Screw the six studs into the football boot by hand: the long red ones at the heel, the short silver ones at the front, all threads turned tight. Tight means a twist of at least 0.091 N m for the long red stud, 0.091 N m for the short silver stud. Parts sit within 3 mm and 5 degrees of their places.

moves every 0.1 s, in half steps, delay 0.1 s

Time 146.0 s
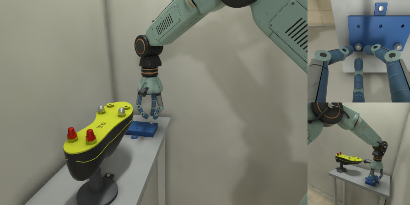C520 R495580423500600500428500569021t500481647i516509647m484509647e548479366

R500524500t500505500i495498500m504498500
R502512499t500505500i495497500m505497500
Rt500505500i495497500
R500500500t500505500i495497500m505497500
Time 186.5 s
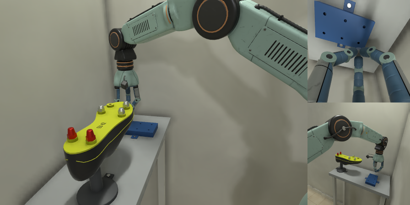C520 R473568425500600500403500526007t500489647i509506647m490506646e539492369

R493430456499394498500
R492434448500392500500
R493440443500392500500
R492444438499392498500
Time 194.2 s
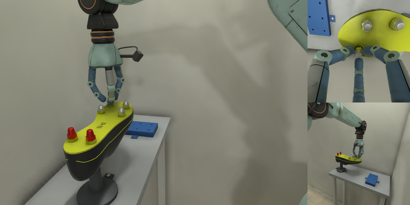C520 R467546384500600500459500409020t500482647i515509647m485509647e545473346

R500500500500382500500
R500500500500382500500t500506500i495497500m504497500
R500500500500382500500
R500500500502390499500t500506500i495497500m504497500
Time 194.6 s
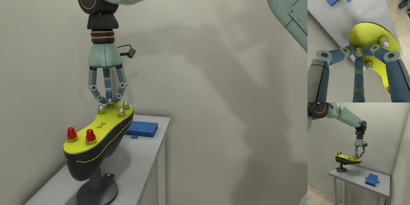C520 R467546384500600500546500411016t500485647i513508647m486508647e545473346

R500500500500432500500t500506500i495496500m505497500
R500500500500476500500t500502499i498498499m501500499
Rt500505497i494495496m506497497
Rt500506496i492494494m508496495
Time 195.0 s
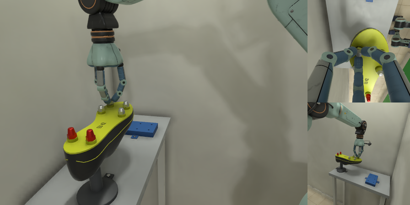C520 R467546384500600500578500438010t500488648i511507648m488506647e545473346

R500502500500510500500
R500502500500552500500i493495496
R500502500500594500500i494496497
R500502500500614500500m506496497
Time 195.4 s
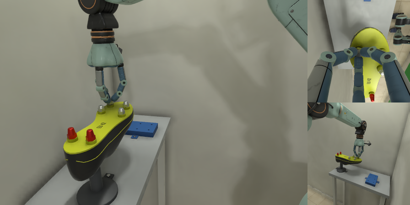C520 R467546384500600500559500419008t500488647i510506646m490506646e545473346

R500502500500618500500
R500502500501620502500
R500502500501620502500
R499502498498618501500
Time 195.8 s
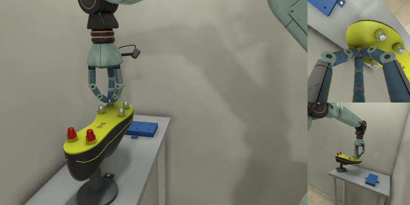C520 R467546384500600500485500401008t500488647i510506646m490506646e545473346

R498502501498618501500
R498502501500620500500
R498502501500620500500
R500502500500618500500i493498497m505495497
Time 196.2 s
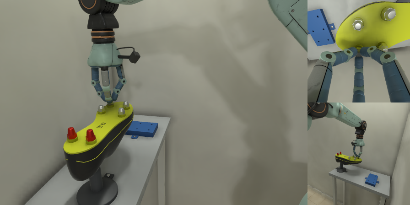C520 R467546384500600500408500460008t500488647i510505646m490506646e545473346

R500502500500620500500
R498502501500620500500
R498502501500620500500
R500502500501618502500
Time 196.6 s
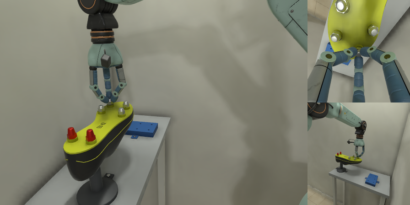C520 R467546384501600500412500547008t500488647i510506646m490506646e544473346

R500502500501618502500
R500502500498618501500
R500502500498620501500
R500502500500618500500
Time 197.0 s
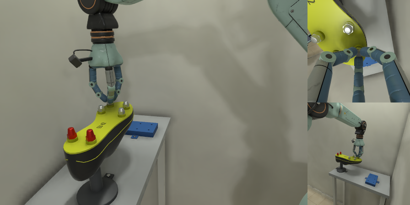C520 R467546384500600500483500598008t500488646i510506646m489506646e545473346

R500502500500618500500
R500502500500620500500i493499497
R500502500500620500500
R500502500500618500500
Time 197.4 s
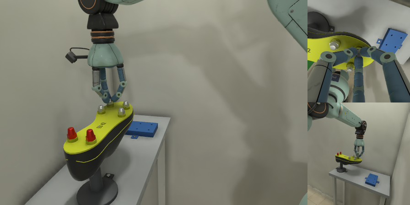C520 R467546384500600500566500575008t500488646i510506646m489506646e544473346

R500502500500620500500
R500502500500620500500m505495497
R500502500500612500500t500504498i495499497m504496497
R500502500500568500500t500501499i498500499m501499499
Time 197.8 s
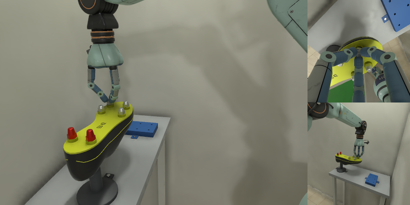C520 R467546384500600500600500496008t500489646i510506646m489506646e544473346

R500502500500512500500t500499500i501501500m499501500
R500502500500452500500t500497500i503502500m497502500
R500502500500406500500t500495500i504502500m496502500
R500500500500384500500t500496500
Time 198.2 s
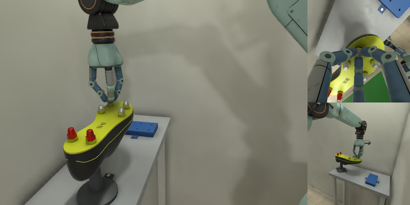C520 R467546384500600500600500503012t500486646i511508646m487507646e544473346

R500500500500382500500
R500500500500382500500
R500500500500382500500i501500500
R500500500500380500500
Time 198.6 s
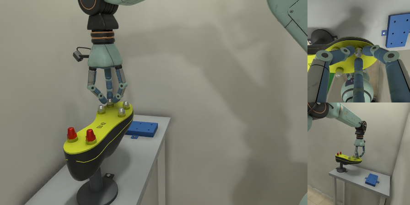C520 R467547384500600500561500580018t500483646i514509646m485508646e544473346

R500500500500382500500
R500500500500382500500
R500500500500382500500
R500500500500382500500
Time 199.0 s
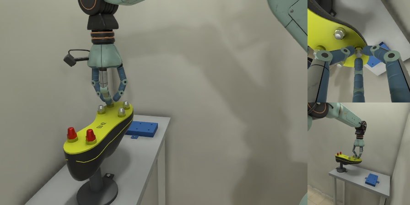C520 R467547384500600500475500597018t500483646i515508646m485508646e545473346

R500500500500382500500
R500500500500382500500
R500500500502382499500
R500500500502380499500
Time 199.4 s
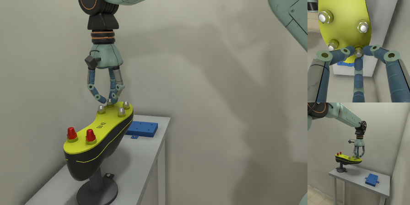C520 R467546384500600500409500541018t500483646i515508646m485508646e545473346

R500500500499382498500
R500500500499382498500
R500500500500380500500
R500500500500382500500
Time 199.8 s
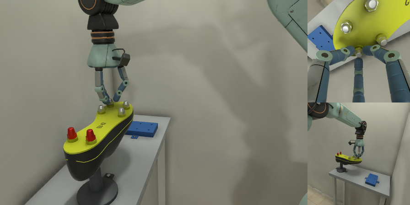C520 R467547384500600500411500454018t500483646i515508646m485508646e545473346

R500500500500382500500
R500500500500382500500
R500500500502382499500
R500500500502382499500
